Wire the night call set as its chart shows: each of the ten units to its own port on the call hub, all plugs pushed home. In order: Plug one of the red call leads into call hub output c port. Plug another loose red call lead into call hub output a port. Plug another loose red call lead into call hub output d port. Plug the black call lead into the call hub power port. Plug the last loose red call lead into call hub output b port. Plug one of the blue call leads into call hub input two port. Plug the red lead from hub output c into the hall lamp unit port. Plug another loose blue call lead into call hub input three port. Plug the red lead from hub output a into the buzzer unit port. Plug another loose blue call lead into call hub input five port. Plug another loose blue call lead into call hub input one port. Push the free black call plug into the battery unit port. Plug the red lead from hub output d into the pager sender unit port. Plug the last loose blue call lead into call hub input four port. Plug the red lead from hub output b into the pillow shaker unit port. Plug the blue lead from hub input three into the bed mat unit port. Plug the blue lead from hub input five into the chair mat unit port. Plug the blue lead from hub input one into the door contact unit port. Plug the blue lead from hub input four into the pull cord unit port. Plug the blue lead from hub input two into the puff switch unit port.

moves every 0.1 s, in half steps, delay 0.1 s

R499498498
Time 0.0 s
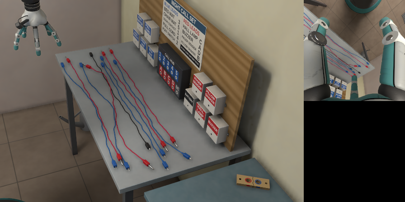C538 R388709613500600500473500596158t500410647i585472647m553573647r447573647l415472647e339602535

B502502501
B508507502
B517513505
B526520508
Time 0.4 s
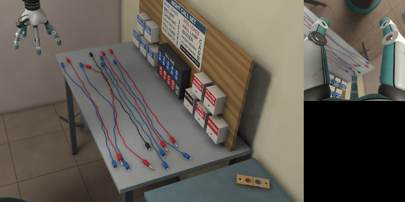C538 R389709616500600500473500596158t500410647i585472647m553573647r447573647l415472647e341602539

B534526510
B540532511
B545536513
B548539515
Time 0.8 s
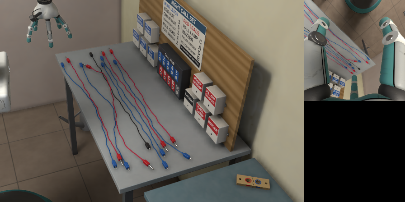C538 R399709636500600500470500595158t500410647i585472647m553573647r447573647l415472647e353602557

B551541515
B553542515
B553542516
B551541516
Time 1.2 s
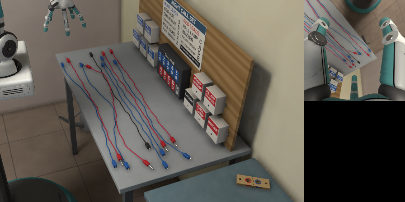C538 R411709664500600500465500594158t500410647i585472647m553573647r447573647l415472647e368602582

B548538514
B544535513
B538531511
B532525510
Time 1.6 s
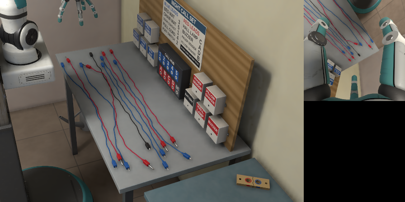C538 R420709687500600500461500592158t500410647i585472647m553573647r447573647l415472647e380602603

R498498494 B525519507
B517513505
B508506502
hold
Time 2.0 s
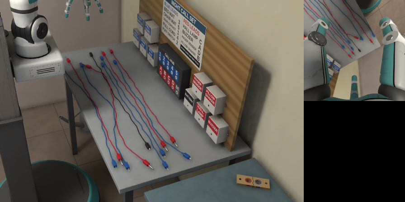C538 R424709697500600500460500592158t500410647i585472647m553573647r447573647l415472647e385602612

hold
hold
hold
R504504509500504496500t500501500i499500500l501500500
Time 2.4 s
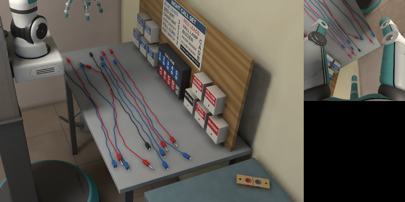C538 R423709696500600500460500592158t500410647i585472647m553573647r447573647l415472647e385602612

R509510516503508492500t500504500i496501500m498497500r502497500l504501500
R514516527505514487500t500507500i493502500m496494500r504494500l507502500
R517522534508520483500t500510500i491503500m494492500r506492500l509503500
R521528543511524480500t500510500i490503500m494491500r506491500l510503500
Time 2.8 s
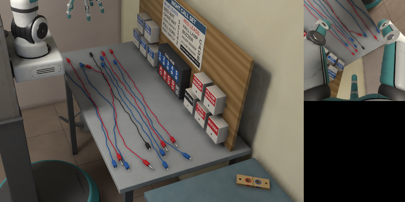C538 R426713702509600503470500595150t500417647i579474647m549567647r451567647l422474647e387603617

R522532547514526481500t500509500i490504500m494491500r506491500l510504500
R523532549518526481500t500506500i490504500m494491500r506491500l510504500
R525532548521526484500t500505500i490504500m493491500r507491500l510504500
R522534547523528488500t500505500i490503500m493491500r507491500l510503500
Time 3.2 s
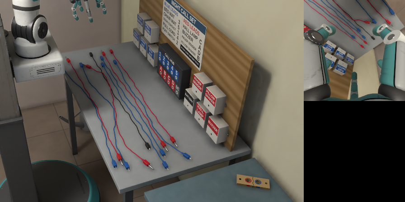C538 R432720713524597511488492599126t500427647i567479647m541556647r459556647l433479647e389604625

R523534544524528490500t500506500i490503500m493491500r507491500l510503500
R523534544525526493500t500507500i489503500m493491500r507491500l511503500
R523534542527526497500t500508500i489503500m493491500r507491500l511503500
R522534541528526499500t500509500i489503500m493491500r507491500l511503500
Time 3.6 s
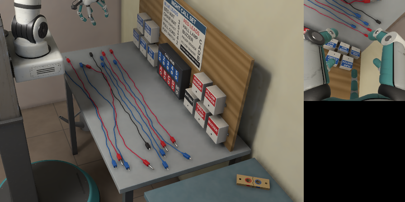C538 R437728724532592522508474596104t500435647i555482647m533546647r467546647l445482647e392606634

R521534539528526503500t500509500i489504500m493490500r507490500l511504500
R520534535529524507500t500509500i489504500m493490500r507490500l511504500
R519534533528524510500t500509500i489504500m493490500r507490500l511504500
R518532531527522512500t500510500i488504500m493490500r507490500l512504500
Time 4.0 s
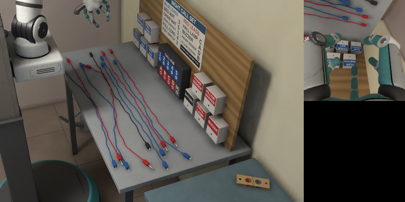C538 R442736733533588534527457586078t500446647i542486647m525535647r475535647l458486647e396610642

R518530531526522515500t500511500i489503500m497495500r503495500l511503500
R518530527525522518500t500511500i494502500m496495500r504495500l506502500
R516530526524522520500t500511499i496501499m497496499r503496499l504501499
R515530524522520521500t500511500
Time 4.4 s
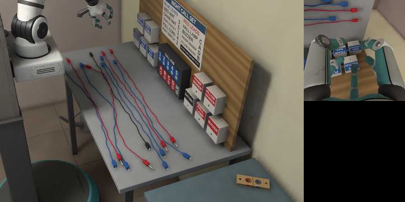C538 R445743740528585545546447571058t500459647i533489647m521528647r479528647l467489647e401614649

R515528524520520522500t500506500
R514526522521518524500t500505500
R513526520520518526500t500504498i493502498m496495498r504495498l507502498
R512526519517518530500t500502499i499500500m500500501r500500501l501500500
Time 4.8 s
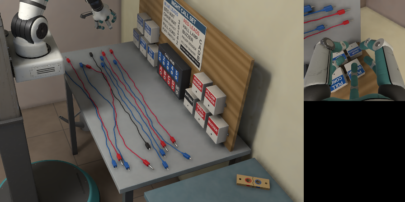C538 R448750745521581554564447555049t500467646i531490646m519526646r481526646l469490646e406618654

R512526517515516530500m501501501r499501501
R511528515513516531500t500499501
R509526516513516531500i502500501l498500501
R508526514512516532500
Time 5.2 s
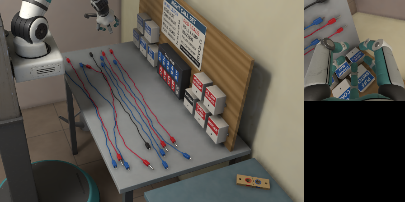C538 R450756750509579560581459541050t500467646i531490646m519527647r481527647l469490646e413624659

R508524514510514533500
R509526511508514534500
R508526509506514534500
R508526509506512534500
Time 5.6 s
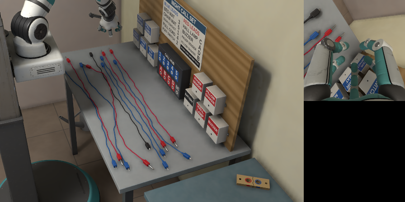C538 R452762753496576565593479530050t500467647i531490647m519527647r481527647l469490647e420631663

R507526510504512535500
R507536510502512534500
R507546512500510535500
R509556511496508532500
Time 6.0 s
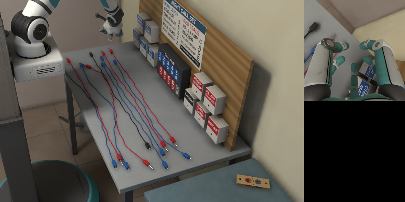C538 R453770756482572567598504521050t500467647i531490647m519527647r480527647l469490647e428641667

R508558508497508528500
R503550503496506521500
R502534499497504514500
R500516500499502507500
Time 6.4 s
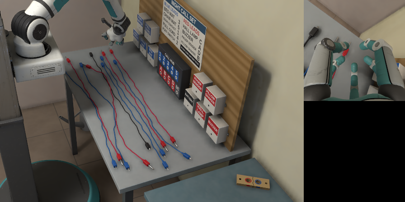C538 R454781758473571565596521517050t500467647i531490647m519527647r480527647l469490647e434653671

hold
hold
hold
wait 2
R498496494
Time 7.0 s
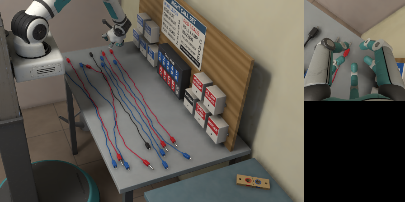C538 R454782758473571565596522517050t500467647i531490647m519527647r480527647l469490647e434654671

R498494494
hold
hold
hold
R494512507
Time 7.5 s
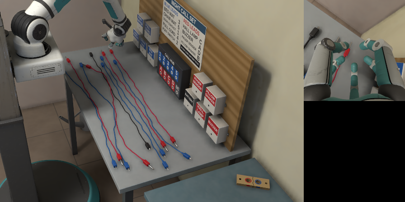C538 R454781757473571565596522517050t500467647i531490647m519527647r480527647l469490647e434653671

R489528516500498500500
R486542523
R488548523500498500500
R490548513
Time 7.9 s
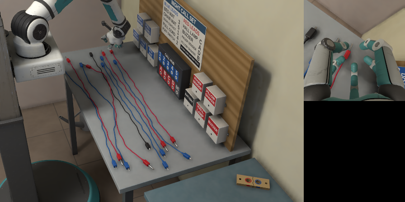C538 R452789762472571565596522518050t500467647i531490647m519527647r480527647l469490647e434661675

R497544503
R499532498502500499500
R500520496t500502500i498500500m499498500r501498500l502500500
R500510496t500505500i495501500m496495500r504495500l505502500
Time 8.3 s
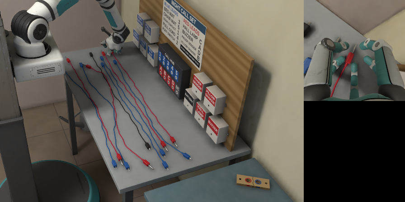C538 R451798763471571565596522518050t500467647i531490647m519527647r481527647l469490647e435668677

R500506496t500508500i492503500m494493500r505493500l508503500
R500504496t500510500i489504500m493491500r506492500l509504500
R502504495t500511500i488504500m493490500r506491500l510504500
Rt500503499i495501498m497495498r502496498l504502498
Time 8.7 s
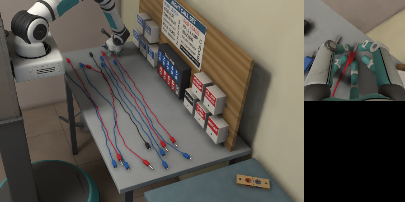C538 R452799762471571565596522518032t500476647i523493647m514520647r487519647l478492647e436669677

R498498496t500509494i485505491m491487490r508486491l514506491
Rt500517487i475508480m484478479r515476479l526511480
Rt500520486i473509478m483477478r517473477l529512477
R499490498i481507483m487483483l524514479
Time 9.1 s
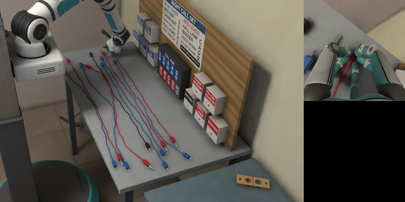C538 R452799762471571565596522518009t500487640i507497638m506508639r496514642l487490642e436669677

R500480496t500514490i482507484m485481480r512475477l526517476
R500468496m485481481r512475477
R500460496
R501456491i483506485l525517477
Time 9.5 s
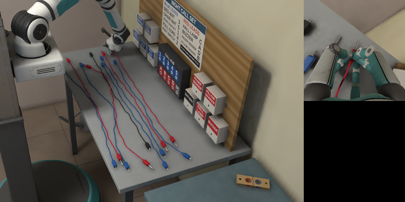C538 R452795762472571565596522518007t500489639i505498637m506508639r497513641l488490641e435664676

R502456490
R501470493
hold
hold
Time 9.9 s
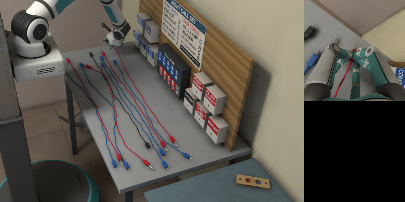C538 R452788761472571565596522518007t500489639i505498637m506508639r497513641l488490641e435659674

hold
R503472497500504500500
R508442492500510500500
R513420486502520499500
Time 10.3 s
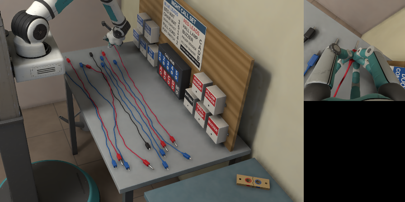C538 R453782760474571566596522515007t500489639i505498637m506508639r497513641l488490641e433654672

R518412477502528499500
R526410460502532499500
R536418441502536499500
R543438423504538498500
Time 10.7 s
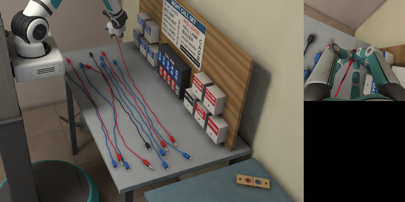C538 R460764753490570571597521492007t500489639i505498637m506508639r497513641l488490641e428637663

R545460413504536498500
R546482404502536499500
R547498401502538499500
R546510400502538499500
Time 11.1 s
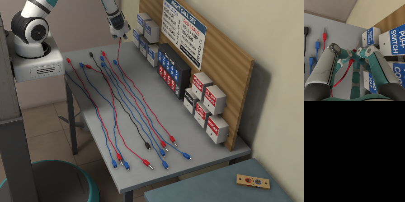C538 R470759733511568572592521466007t500489639i505498637m506508639r497513641l488490641e428628652

R544516400502536499500
R543520403502536499500
R541526404502538499500
R540530402501538497500
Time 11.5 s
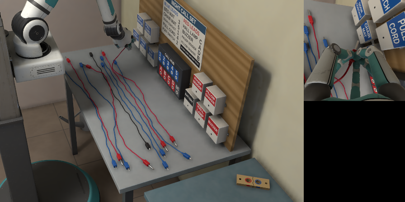C538 R480764712530567568579522443007t500489639i505498637m506508639r497513641l488490641e432627646

R540532402501538497500
R541532404504538498500
R541532404504536498500
R542532406501536497500
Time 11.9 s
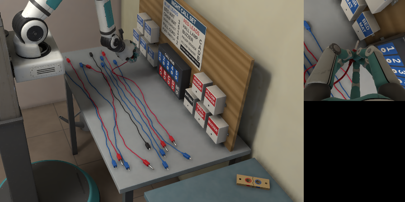C538 R490771691549565558561522424007t500489639i505498637m506508639r497513641l488490641e440631642

R543534407502538499500
R545536409502538499500
R550538413502538499500
R557544425501538497500
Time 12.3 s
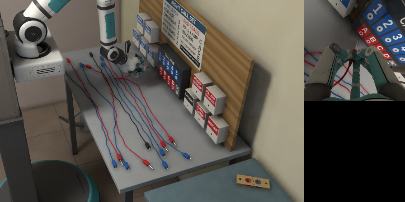C538 R500779671563564544538523411007t500489639i505498637m506508639r497513641l488490641e448638638

R562548441501536497500
R563546470502530499500
R561536495502524499500
R549524512502514499500
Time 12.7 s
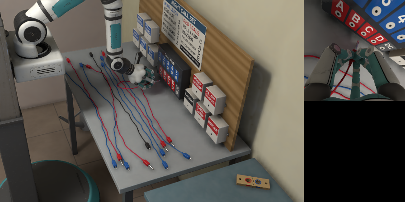C538 R514789663572563529517524405007t500489639i505498637m506508639r497513641l488490641e455649639

R537510515500506500500
R519502509
hold
R499498498
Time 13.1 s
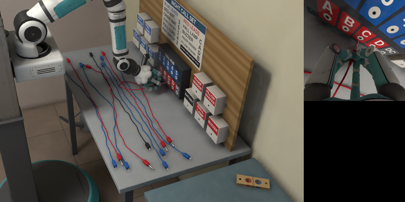C538 R519791665572563527515524404007t500489639i505498637m506508639r497513641l488490641e456651640

hold
hold
R506496499
R511494500
R511496500
